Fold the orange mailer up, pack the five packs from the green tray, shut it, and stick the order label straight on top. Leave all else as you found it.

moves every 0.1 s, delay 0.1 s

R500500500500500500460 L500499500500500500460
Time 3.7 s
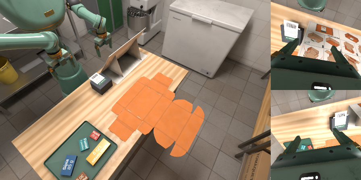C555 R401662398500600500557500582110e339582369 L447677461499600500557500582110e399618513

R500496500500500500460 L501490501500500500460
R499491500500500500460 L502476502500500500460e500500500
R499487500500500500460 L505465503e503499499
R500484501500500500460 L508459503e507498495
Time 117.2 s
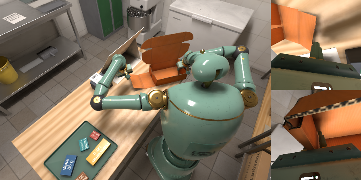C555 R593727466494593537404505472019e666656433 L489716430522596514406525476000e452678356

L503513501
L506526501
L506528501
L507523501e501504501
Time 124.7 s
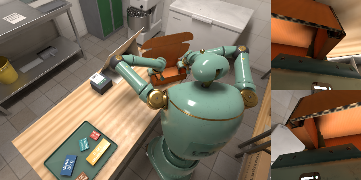C555 R594726466494593536404505472013e666655433 L534726447484592535405495471013e475655411

R499480499501501500504 L502480500
R501469499 L504469500
R506459500 L509459502499500499500
R512453502501502500500 L514452505499501499500
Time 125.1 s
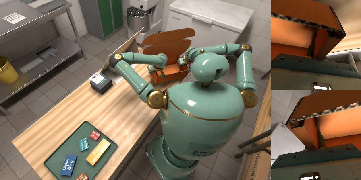C555 R595714466494593537404505472013e668648430 L535714448484592535404495471013e476648408

R517451503501503500500 L518450508500502500500
R520451503500504500500 L521450509500503499500
R521451503500504499500 L522451510499503499500
R521451504500504499500 L522451510500503499500
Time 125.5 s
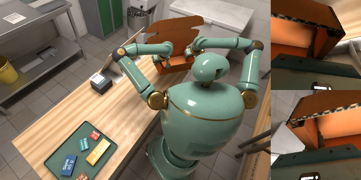C555 R605691468496593537403505476013e675638423 L544691453486592535403494476013e483636408

R522452504501504500500 L523451510500503499500
R524452503501505500500 L525451511500504499500
R525452504500505499500 L526452511500504499500
R525453504500505499500 L526453511500503499500
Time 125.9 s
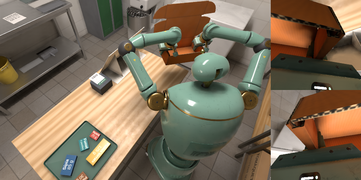C555 R614673470497593537402505480013e680630416 L553673457487592536402494480013e494626407

R524456504501505500500 L525455511500504499500e530485504
R523459504501505500500 L524458511501504499500e527493508
R519466503501504499500 L521465509500503499500e524495507
R515474502500504499500e499495496 L516473506500502499500e520494504
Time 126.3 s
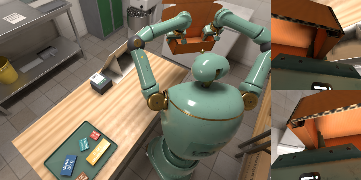C555 R624656472499593537401505485013e681625410 L562656462489592536401494485013e505621410

R508485501 L510484502
hold
hold
hold
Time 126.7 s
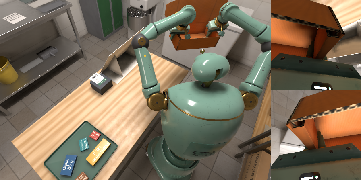C555 R626652472499593537401505486013e682625411 L564652463489592537401494486013e508620410

hold
B501497502
B503492506
B505487512
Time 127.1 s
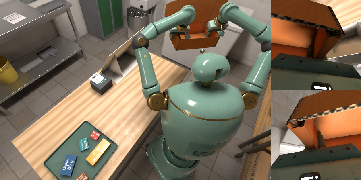C555 R626652473499593537401505485013e682625412 L564652464489592537401495485013e509620410

B506481517
B508476522
B511471526
B513466530
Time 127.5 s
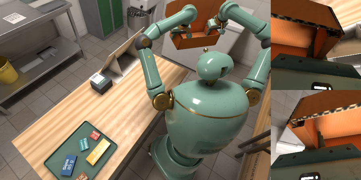C555 R627652479497593537402505479013e687625421 L566652465487592536402495478013e514620408

L502499500 B514461535
B516457539
B518453542
B520449546
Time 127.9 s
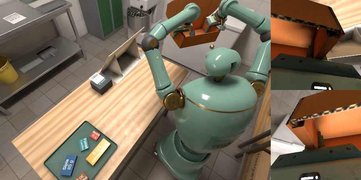C555 R628652489492593537405505468013e694625439 L568652469483592534406495467013e523620406

B521446549
B522444551
B523441554
B524440555
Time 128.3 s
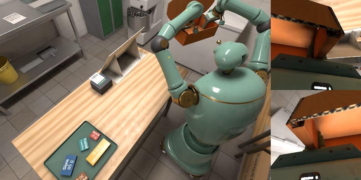C555 R626652505486593535412505452013e699625464 L571652475477592531413495451013e536620405

B525438556
B525437557
B525437558
B525436558
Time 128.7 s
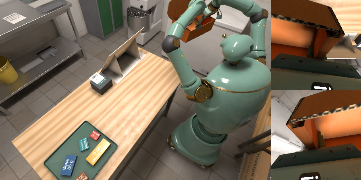C555 R622652519481593532421505439013e701625493 L573652481473592527421495439013e550620406

B525436558
B525438556
B524439555
B523442553
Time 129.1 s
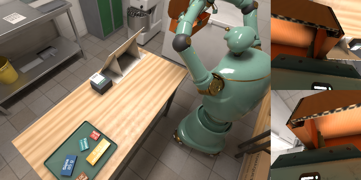C555 R615652534476593528432505427013e697625521 L573652487469592522433495426013e564620410

R500499498 B522444551
B521446549
B519449546
B518453543
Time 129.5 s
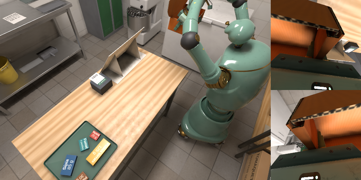C555 R608652545472593524444505417013e691625545 L573652493466592517445495417013e575620415

B517457539
B515461535
B512466531
B510471526
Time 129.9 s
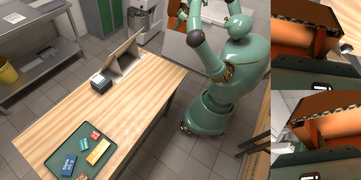C555 R600652553469593521454505411013e683625561 L572652497464592512455495411013e583620420

B509475522
B507481517
B505486512
B503492507
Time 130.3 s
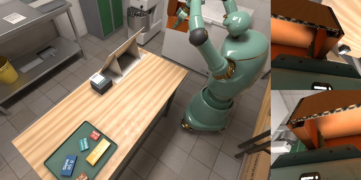C555 R597652556468593519458505409013e679625569 L572652499464592511459495409013e586620423

hold
B501498502
B502497503
B503495505
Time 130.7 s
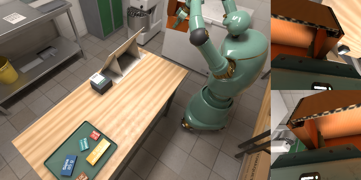C555 R596652556468593519459505409013e678625570 L571652499463592511460495409013e587620423

B504492507
B505490509
B506488511
B507486513
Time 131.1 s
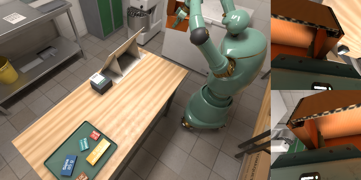C555 R594652558468593518461505408013e675625575 L570652500463592510462495408013e588620425

B508483515
B510481517
B511480519
B512478521
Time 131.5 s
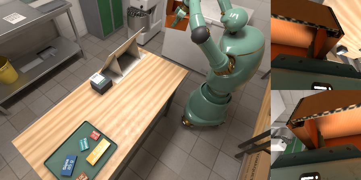C555 R589652562467593517466505406013e670625582 L569652503463592508467495406013e590620428

B513476522
B514474524
B514472525
B515470527
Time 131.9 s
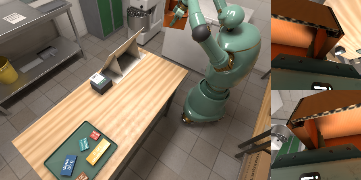C555 R581652567466593514474505404013e661625592 L565652506462592505475495403013e592620433

B516469529
B518468530
B518466531
B519464533
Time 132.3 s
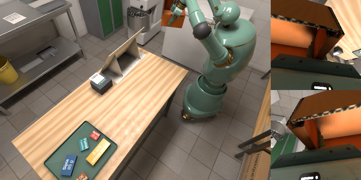C555 R573652570465593511482505402013e649625604 L562652509462592502483495402013e595620439

B520463534
B520463535
B521462536
B522460537
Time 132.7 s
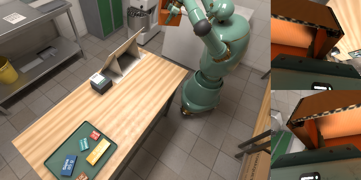C555 R561652575464593507492505400013e633625616 L557652512462592498493495400013e598620446

B522460537
B522459538
B522458539
B523457540
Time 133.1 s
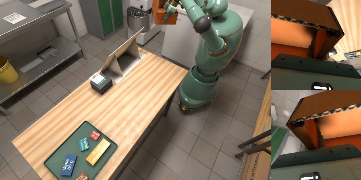C555 R548652578463593503504505400013e615625627 L552652516462592493505495400013e599620455

B524457540
B524457540
B524457540
B524457540
